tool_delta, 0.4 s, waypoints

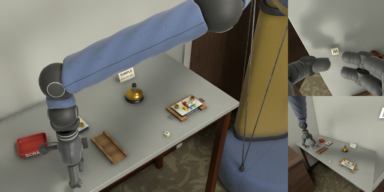R -209 884 684, 0 100 1, -19 -1 98, 17, tips 0 -21 159, 15 19 160, -15 19 161. Camera 919, 0 64 77, 100 0 0

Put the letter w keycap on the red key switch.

R505499503501501499501t500499501i500500500m500501500
